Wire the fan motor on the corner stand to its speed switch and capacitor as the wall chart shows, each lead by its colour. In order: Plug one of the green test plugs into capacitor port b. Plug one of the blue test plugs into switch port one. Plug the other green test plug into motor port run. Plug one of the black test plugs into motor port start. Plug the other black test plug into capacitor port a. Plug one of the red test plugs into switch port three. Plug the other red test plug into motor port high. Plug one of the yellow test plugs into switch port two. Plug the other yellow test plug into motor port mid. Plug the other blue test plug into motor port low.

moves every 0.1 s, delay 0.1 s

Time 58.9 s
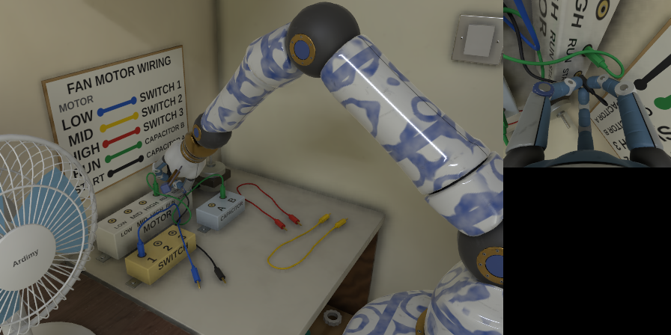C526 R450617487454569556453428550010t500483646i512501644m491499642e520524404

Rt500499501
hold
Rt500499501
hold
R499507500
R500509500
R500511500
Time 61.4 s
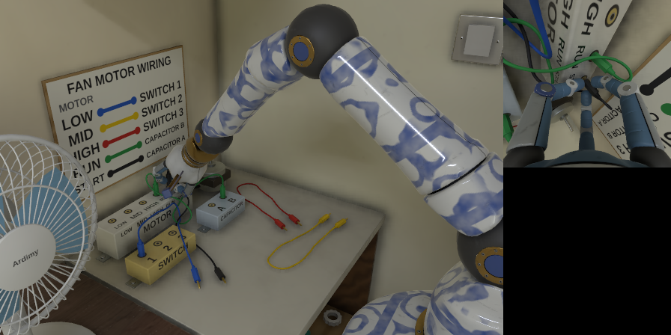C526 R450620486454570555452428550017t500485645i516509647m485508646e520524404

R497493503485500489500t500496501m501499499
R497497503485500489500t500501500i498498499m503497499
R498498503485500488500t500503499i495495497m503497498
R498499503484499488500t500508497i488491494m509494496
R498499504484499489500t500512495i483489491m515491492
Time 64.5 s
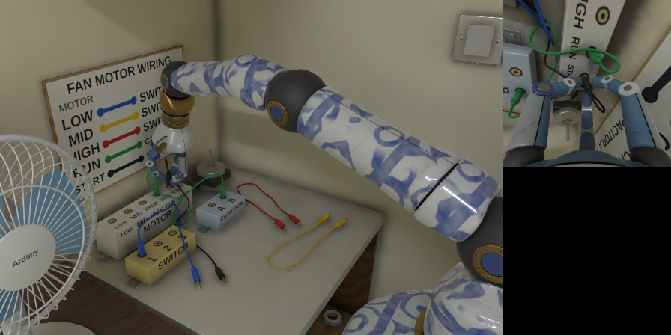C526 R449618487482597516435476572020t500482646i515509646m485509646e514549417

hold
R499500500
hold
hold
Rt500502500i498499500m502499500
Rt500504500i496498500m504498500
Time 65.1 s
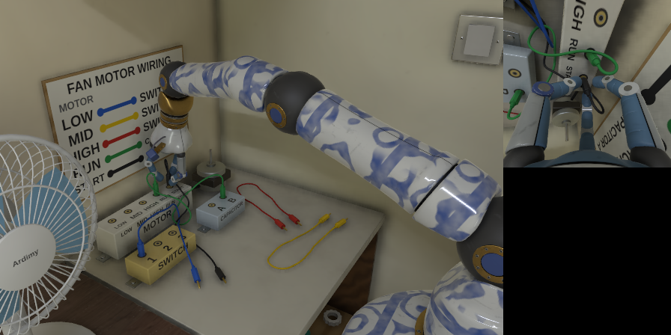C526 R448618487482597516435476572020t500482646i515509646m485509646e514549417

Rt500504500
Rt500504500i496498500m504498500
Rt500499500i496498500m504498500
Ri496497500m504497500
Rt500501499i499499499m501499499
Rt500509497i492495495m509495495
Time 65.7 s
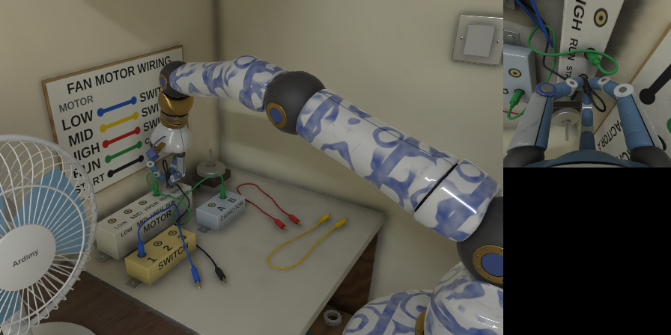C526 R448618487482597516435476572012t500484647i511506647m489507647e514549417

Rt500515493i484491489m517491489
Rt500516493i482490488m518489488
Rt500512494i486492491m515491491
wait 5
Rt500518490i479488485m522487484
Rt500522487i474485479m527484479
R500502499t500522486i473484478m527483478
R500504499
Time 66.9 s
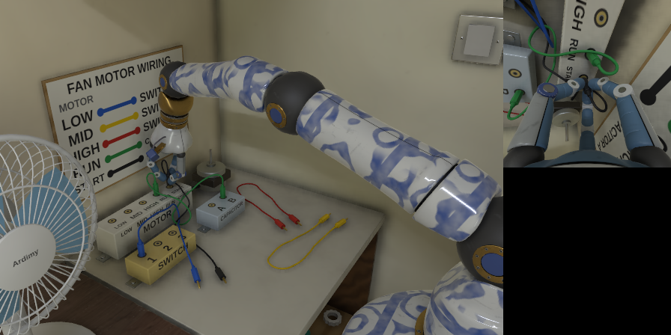C526 R448618487482597516435476572007t500488646i509505646m490507646e514550417

R500506500t500523486i472483477m529482476
R500508500t500526483i469482472m532480471
R500510500t500528480i466480468m534479467
R500512500t500529479i465479466m535478465
R500514500
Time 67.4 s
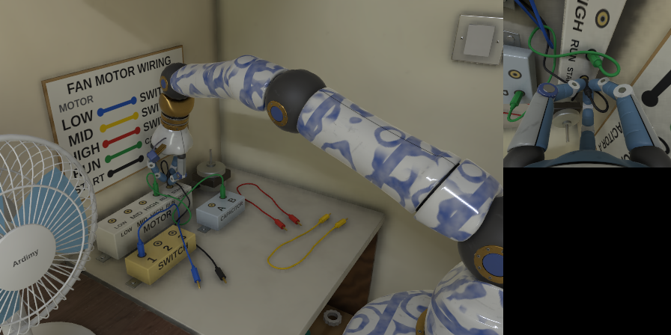C526 R448619487481597517435475572006t500489645i508506645m491508646e514549416

R500515500
R500515500
R500511500
hold
hold
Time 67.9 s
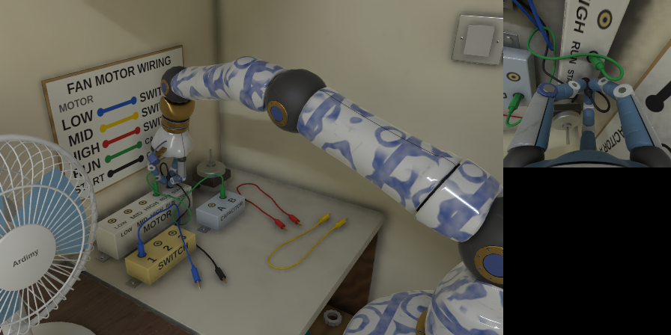C526 R448620486481597517435475572006t500490644i508506645m491509645e514549416

R500508500t500525484i468481471m531478471
R500505500t500512493i483489487m517486486
R500503500t500495501i502500499m498497498
R500502500t500490502i509504501m491502501
R501499499t500489502i510505502m490503501
R502493499i510505502m490503502
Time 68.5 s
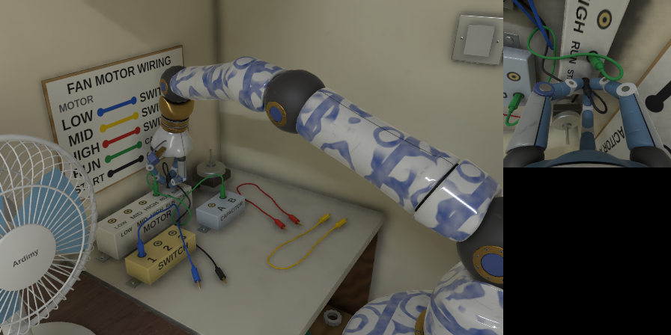C526 R448620486482597516435476572017t500483646i513508645m486509646e514549416

R502483498t500497501i504502501m496501501
R503475497t500501500m500500501
R503469497i499499500m502500500
R503467496499500499500
R506471491496501497500
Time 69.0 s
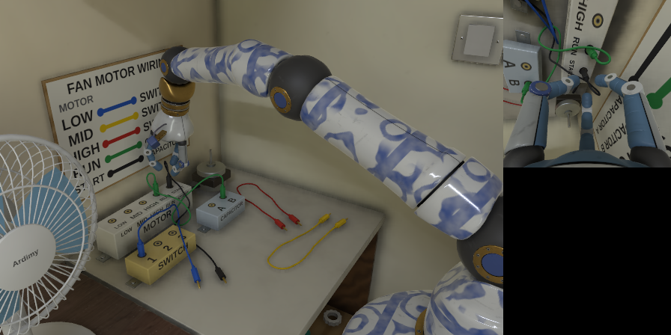C526 R450608485482597516435476572027t500479647i519511647m481511647e515543415

R510477483492502495500
R517487470485504492500
R523495458479506489500
R527500449476507485500
R530502444474507483500
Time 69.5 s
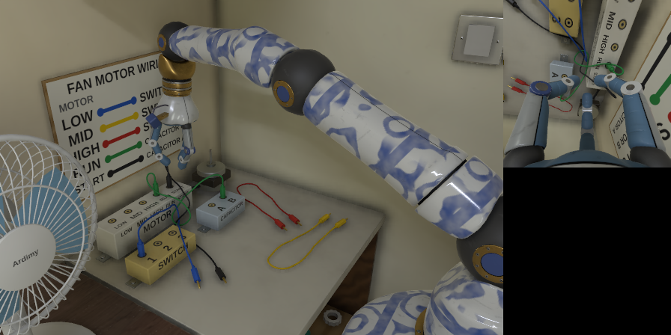C526 R458600470495600494439502579026t500479647i519510647m482511647e516541415

R532504442473507482500
R532507442473507481500
R530517444474507481500
R528528447476506481500
R522534458481504485500
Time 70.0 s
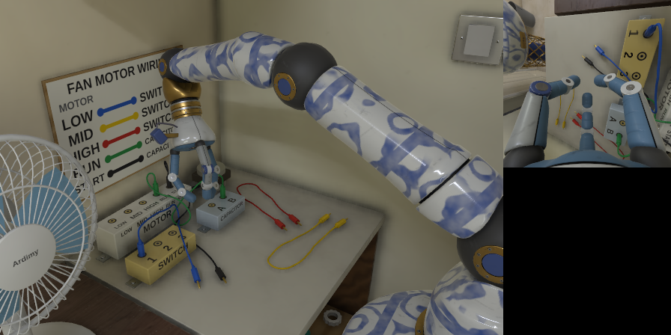C526 R475605439522583449459555573026t500479647i519510647m482511647e516538413

R517539469486503489500
R510540483492502493500
R504540493
R501536498
R500530500
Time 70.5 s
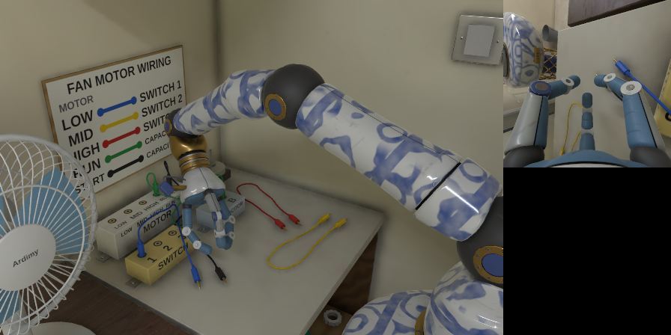C526 R481624427531569435471572563026t500479647i519510647m482511647e513546414

R500521500
R500511500
R500504500
R500501500
hold
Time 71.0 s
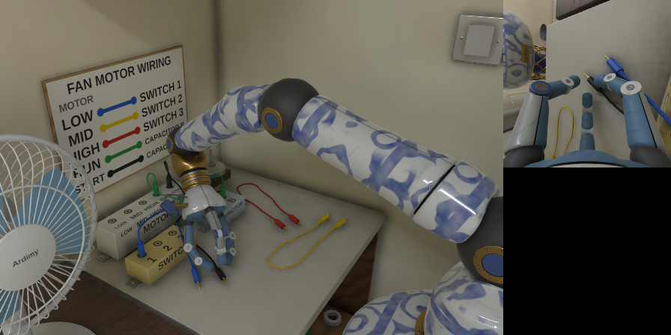C526 R481632427531570435471572563026t500479647i519510647m482511647e512552415

hold
R499502500499498500500t500503500i497499500m502498500
R499505500499497500500t500506498i492496497m508495497
R499508500t500502500i498499500m502499500
R500508500t500506498i492495496m508495496
R500507500t500498501i502501501m498501501
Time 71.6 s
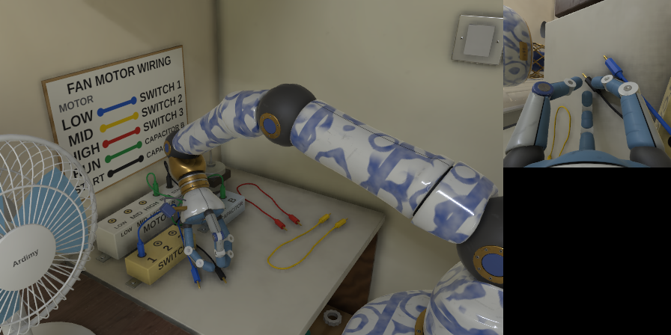C526 R481634427532569435469572562016t500483646i514508645m486508646e511554416

R500506500t500498501
R500505500i505503502
R500503500i503502502m498502501
Ri503503502
Rm498503501
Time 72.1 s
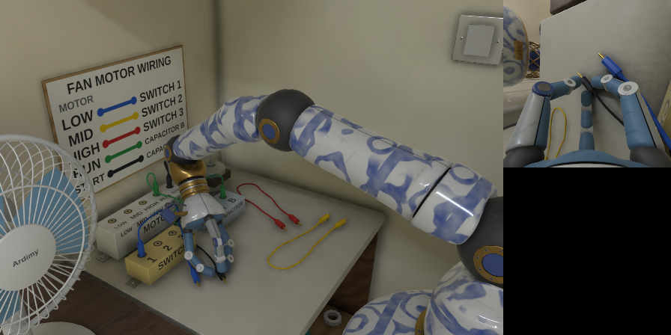C526 R481637427532569435469572562018t500482647i515507646m486507646e511556416

Ri503504502m497504502
Ri504505502
Rm497505502
hold
R500503499i504506503m496505502
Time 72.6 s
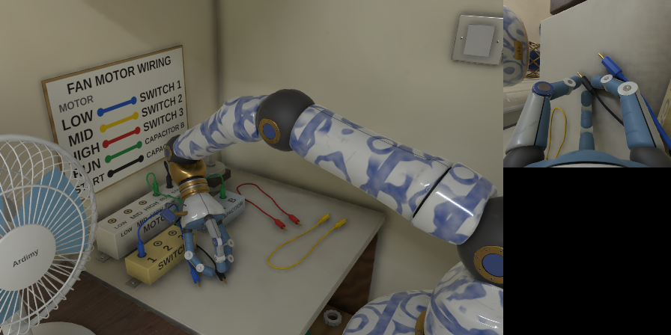C526 R481637427532569436469572562018t500482647i515507646m486507646e511556416

Ri505506503m496506502
hold
Ri506507503m496507503
hold
Ri506508503m495508503
Rt500501500i492496500m509496500
R501504500i480489488m521490488
Rm520490488
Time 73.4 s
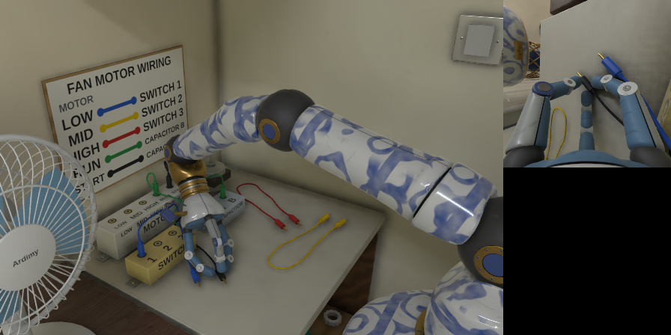C526 R481637427532569436469572562017t500482647i514507646m486507646e511556416

Ri483496489m516496490
R500499499i484500492m514500493
Ri485501493
Rm515500493
hold
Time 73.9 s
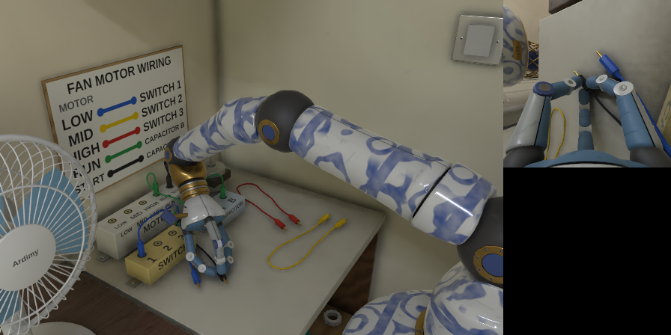C526 R481638427532569436469572562011t500483647i511501644m488501644e511557416

hold
hold
Ri479494486m521494486
Ri478493485m522494485
Ri478494485
Ri479496486m521496487
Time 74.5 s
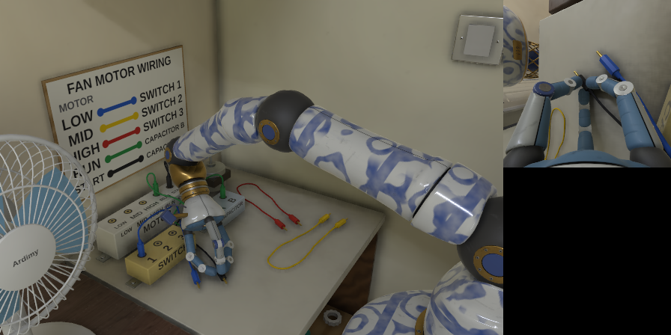C526 R481638427532569435469572562011t500482647i511500643m489500643e511557416

Rt500501500i479497487
Rt500502499
hold
hold
hold
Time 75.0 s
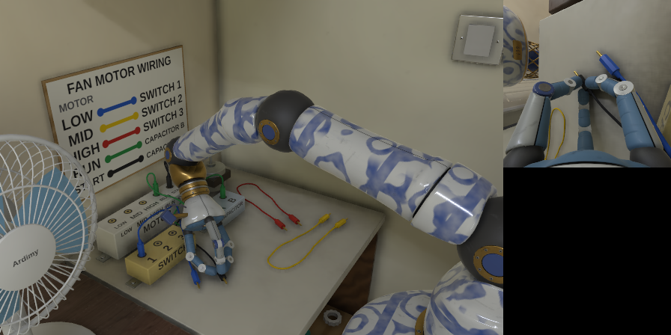C526 R481638427532569435469572562010t500483646i511499643m489499643e511557416

R500496500
R500491500
R500482500
R500472501
R500466502502499502500
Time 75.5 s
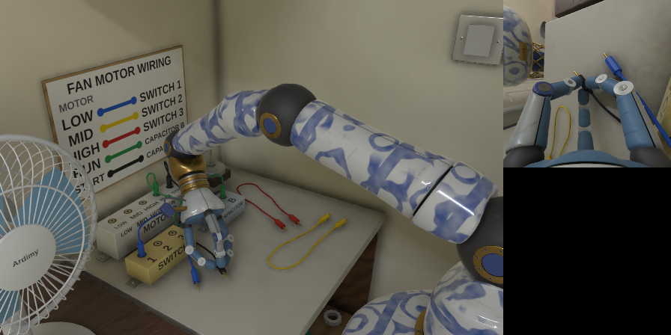C526 R481632427532569436469572562010t500483646i511499643m489499643e511554416

R500464505505499504500
R499464515512499509500e510458485
R498467525520498516500
R498476534529496522500
R497485540535495525500
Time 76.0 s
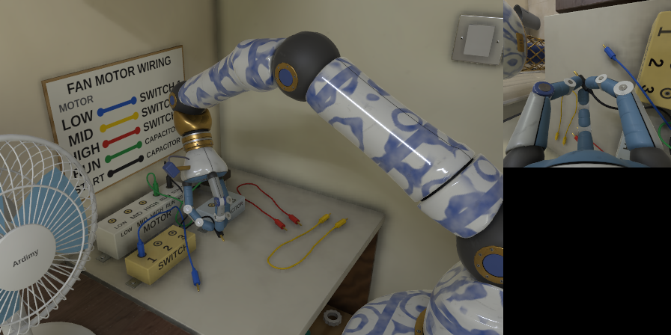C526 R480615436519587454456549575011t500483646i511499643m489499643e517534409

R496492543538494527500
R496497545540494527500
R496500544541494526500
R496500542541495524500
R497501538537496521500
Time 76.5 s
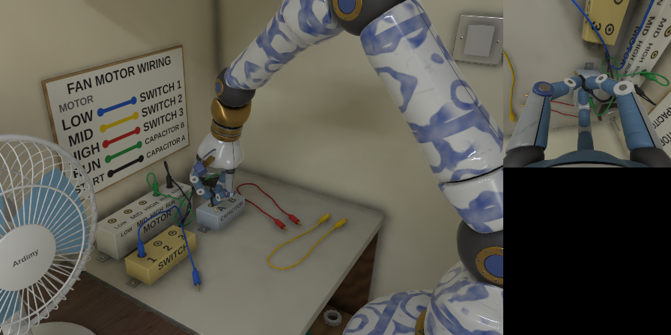C526 R477613461474594521443467575011t500483646i511499643m489499643e532509396

R498502532531497517500
R499506521521498511500
R499510511511499506500
R498511504505500503500
R499510501
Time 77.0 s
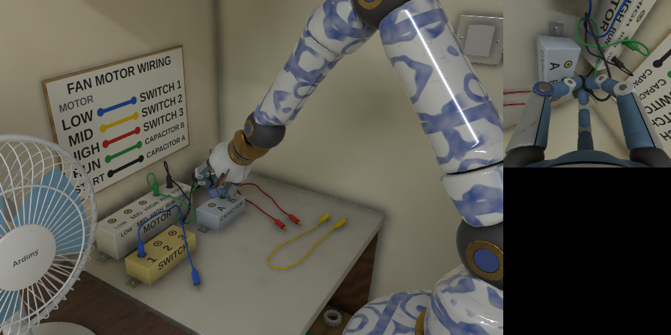C526 R475615474455571554451430552011t500482646i511499643m489499643e541508402

R500506500
hold
hold
hold
R500500500
R500502500499500500500
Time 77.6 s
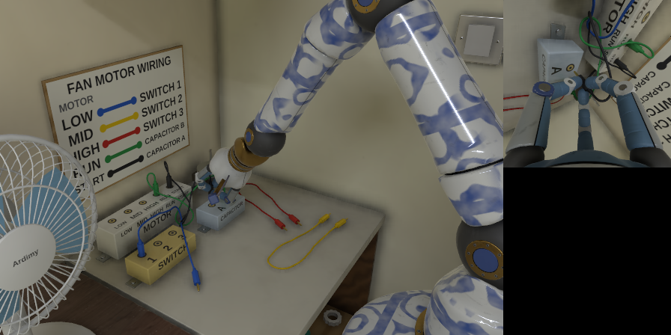C526 R475617474455571555452429551011t500482646i511499643m489499643e540510404

R501504500
R501504500499500500500
R500503500499500500500
R500503500499500500500
R501503501
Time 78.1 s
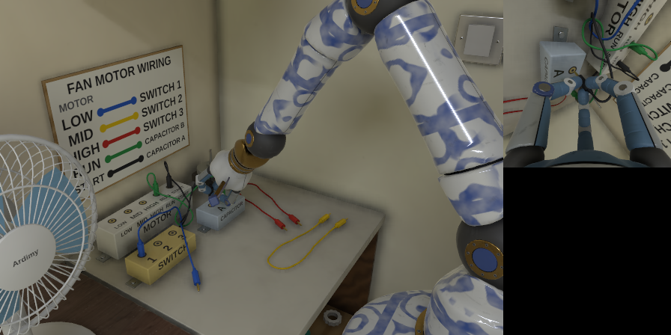C526 R475619474455571553452430553011t500482646i511499643m489499643e540510406

R501503502
R500502503
R499502503
R499503502
R500504500
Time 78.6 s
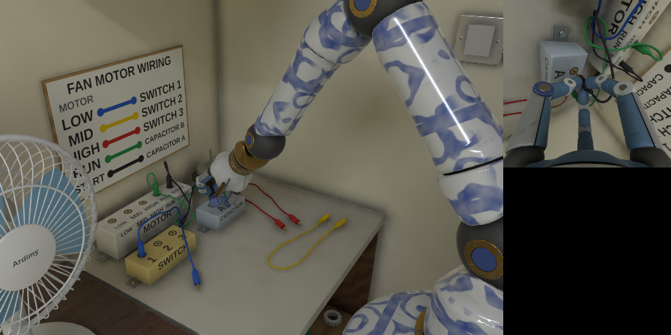C526 R475621475455572553452430553011t500483646i511499643m489499643e540512407

R500504499
R500504499
R500504500
hold
hold
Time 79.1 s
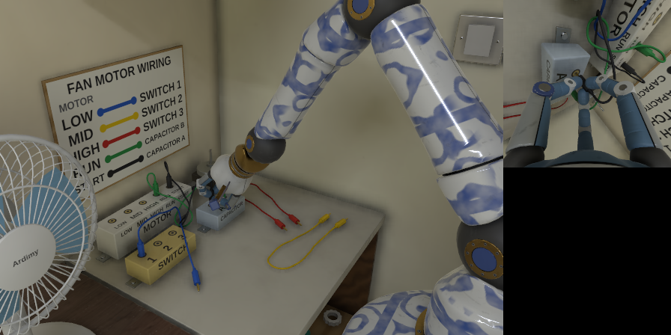C526 R475622475455571553452430553010t500483646i511500643m489500643e539512408

hold
R500504499
R500505499
R499506499
R499505500
R500504500
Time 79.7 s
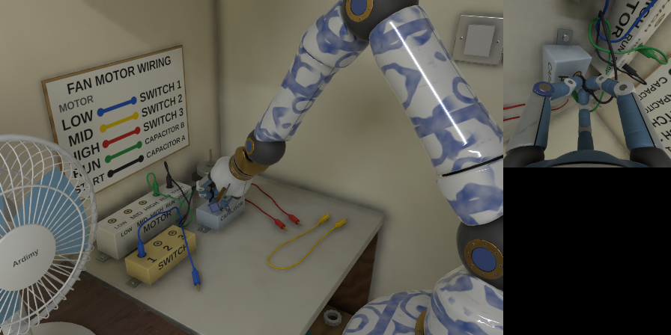C526 R475623475455571553452430553010t500483646i511500643m489500643e539513409

hold
hold
hold
R500505500
R500508499
R501510499
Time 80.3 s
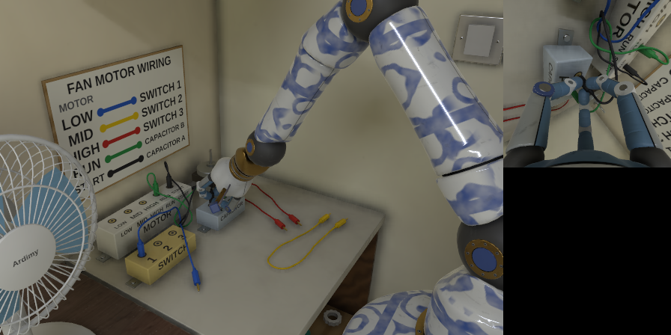C526 R475624475454571553452430552010t500484646i511501643m489501643e539513409

R501510499t500499501
R501509500
R500509501
R499509501i481493488
R499508500m521496488
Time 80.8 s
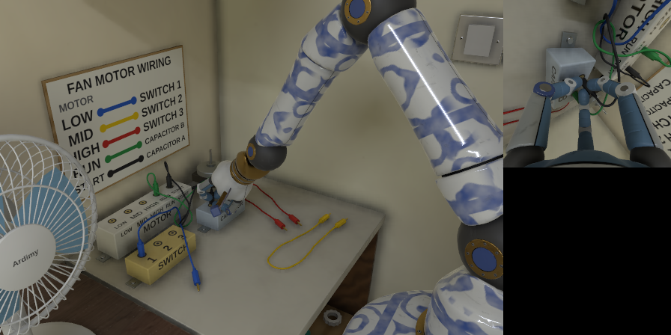C526 R476626475454571554452430552010t500483647i509503642m489500643e539514410

hold
R500509499
hold
R501509500498500499500
hold
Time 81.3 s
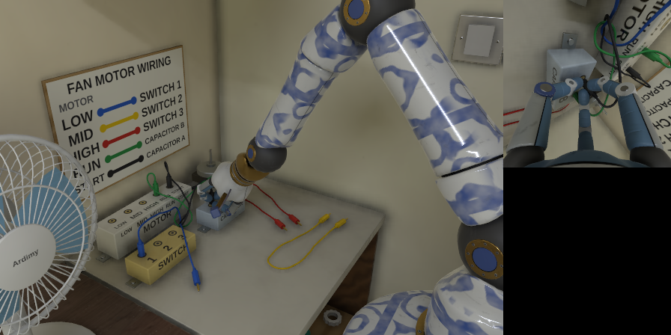C526 R476626475454571554452429552009t500485646i509504642m488501643e538515410

Rt500496501
Rt500494502
Rt500492503
Rt500493502i486494491m515495491
R501502500t500498501i495498498m506499498
R501497500498500498500t500499500i500501500m500501500
R500494502492500493500i501501500m499501500
R498492504486500489500
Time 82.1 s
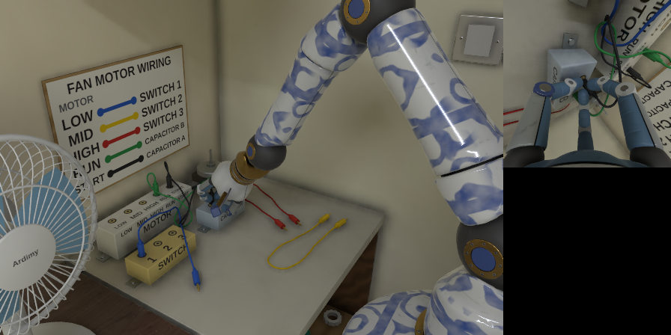C526 R476626475455572552451431553010t500484646i510503643m488500643e539514409

R497493504483500487500
R497496504482500486500
R497497504483500485500i498502500
R497498504483500485500i497502500m501501500
R497499504482500485500m501502500
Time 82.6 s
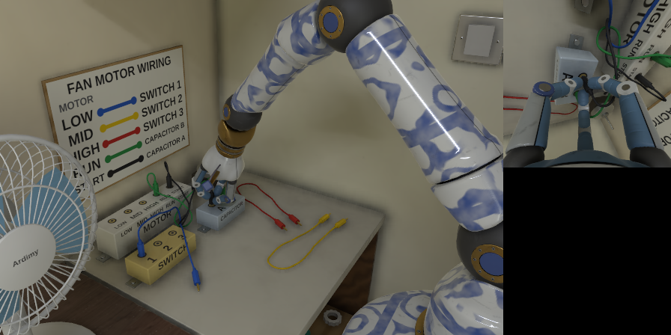C526 R475624476474592528438462569012t500484646i512503643m486500643e529517405

R498500504483500486500m502502500
R499500503490500491500i496501499
Ri496501498
hold
R500501501i495501498m503501499
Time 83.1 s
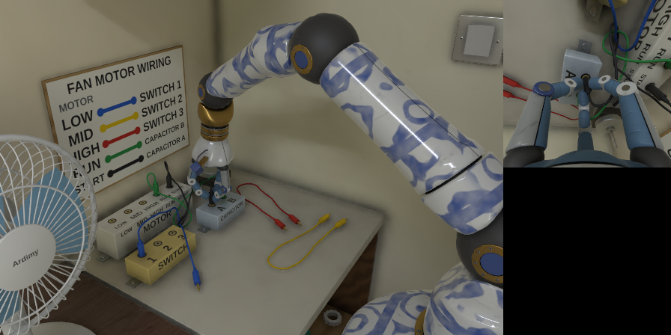C526 R474623476492599507434489574013t500484646i512504644m486501644e522528411

Rt500501501i503505503m499508503
R499500499t500503501i504505503m498508503
R498501498i504504503
Rt500505500i503502501
Rt500505500i502501501
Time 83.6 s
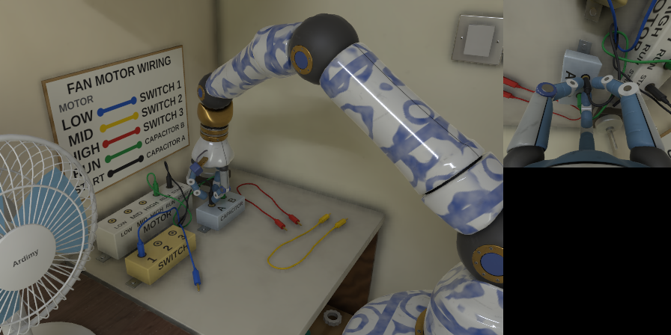C526 R474624476492599507434489574016t500486647i515509646m485508646e522528410

Rt500503500
Rt500504498i494496498m506497498
Rt500510494i486492493m514492493
Rt500516491i480488488m520488488
Rt500516491i482490489m520488487
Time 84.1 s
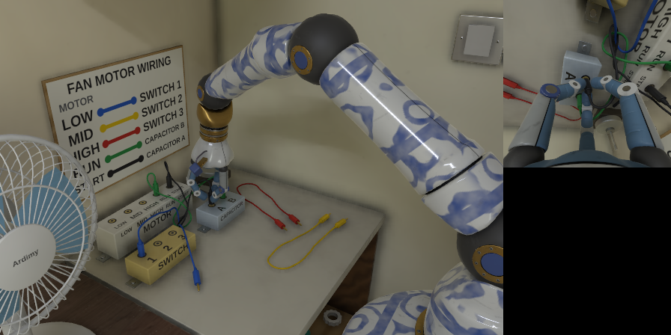C526 R474624476492599507434489574009t500490646i511506645m487507646e522528410

Rt500516491
Ri484491490
Rt500510494i489494493m515492491
Rt500500498i498499499m505498497
Rt500493501i505503502m498502501
Rt500493501i506504502m497502501
Rt500493501i506504502m497503501
Rt500497500i503502501
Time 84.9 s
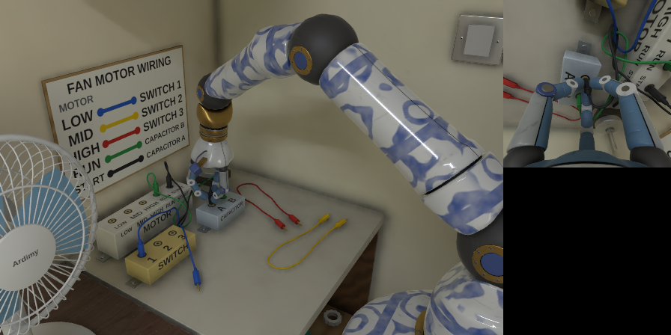C526 R474624476492599507434489574015t500485646i513507645m486507646e522528411

R500500501i501501501
R499500502t500501500
hold
Ri499500500m500501501
hold
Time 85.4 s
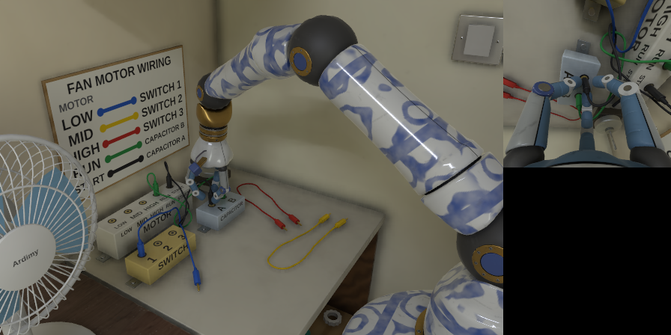C526 R474624476492599507434489574020t500482647i515509647m484509647e522529411

hold
Rt500505500i496497500m505497500
Rm506497499
Rt500505500i496497500m506496499
Rt500500499i495498500m505497500
Ri495498500m501499500
R500500500t500504498i496498498m505497497
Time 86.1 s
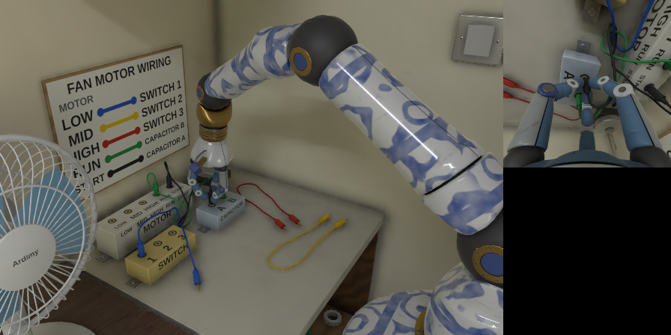C526 R474624476492599507434489574011t500485647i511506647m489507648e522529411

Rt500512495i488494492m513492491
Rt500515494i485492489m517490489
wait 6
Rt500518489i479487484m523486483
Rt500523486i473484478m528483477
R501502500m529483477
R501504500t500524485i472483476m530482475
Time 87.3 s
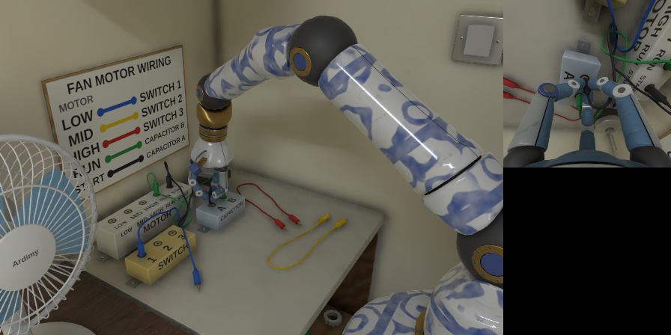C526 R474624476492599507434489574007t500488646i509505646m490507647e522529411

R500506500t500527482i469482471m533480470
R500509500t500529480i466480467m535478466
R500511500t500530478i465479465m537477463
R501513500t500530479m536477464
R500515500
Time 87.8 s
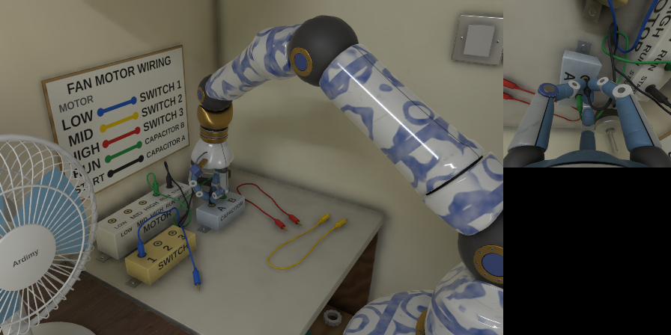C526 R474624476491599508434489574006t500489645i508505645m491508646e522529411

R500516500
hold
R500513501
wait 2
R500508501t500526482i468481470m532478469
R500504501t500513492i482490486m518486485
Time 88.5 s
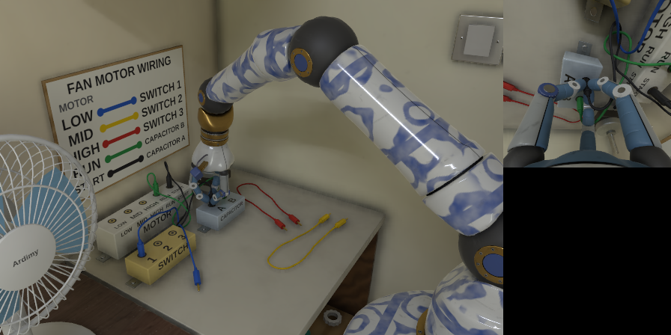C526 R474626476491599508434488574005t500490645i508505645m492508646e522529411

R500502501t500496500i502501499m498498498
R500500500t500490502i509506502m491503501
R501497500t500490502i510507502m490503501
R501492500t500492502i510507502m490503502
R501485500t500498500i507504501m492503501
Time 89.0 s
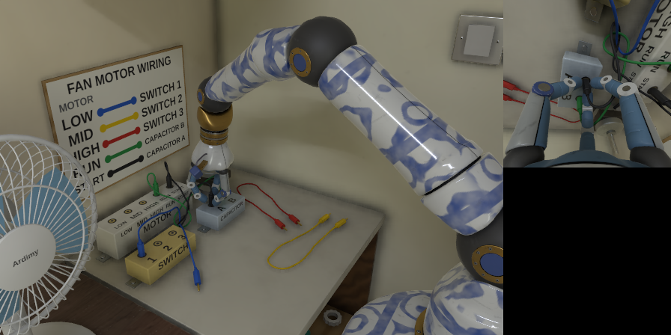C526 R474625476492599507434489574020t500481646i515509646m485509646e522529411

R501478499
R502473499
R503472499499500499500m499501500
R509478499495501497500i498499500m503499500
R518487498491503495500i497498500
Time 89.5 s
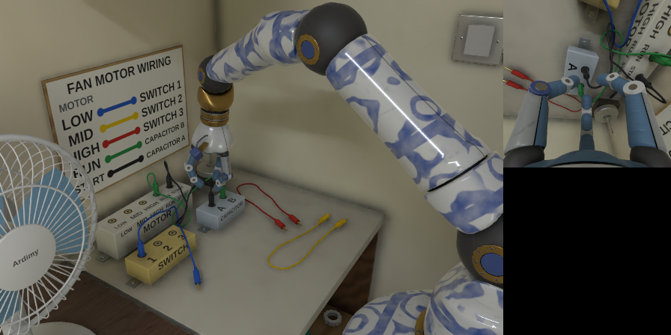C526 R475613476492599507433490574032t500479646i522512647m478512647e524524409

R531495497486504490500m503499500
R543500496481506486500
R548504496478507484500
R551509495477507483500
R549518495478506483500
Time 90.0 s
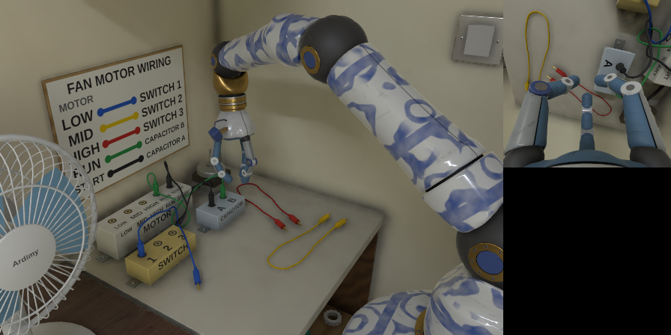C526 R493610473510597480441522578027t500479646i519511647m481511647e527531417

R544526495481505484500
R531531496486504488500
R518533497492502493500
R508532499496501497500
R502529500499500499500
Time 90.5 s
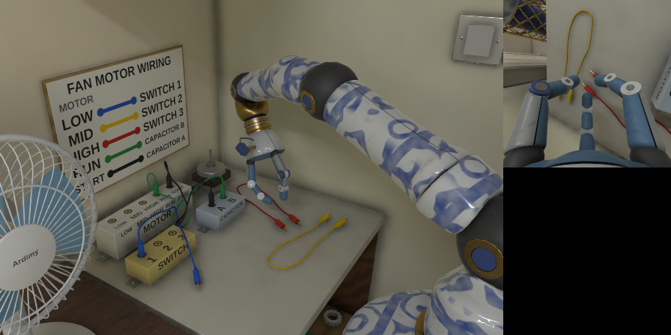C526 R513623470528583452457556571027t500479646i519511647m481511647e529550429

R500520500
R499511499
hold
R500501500
hold
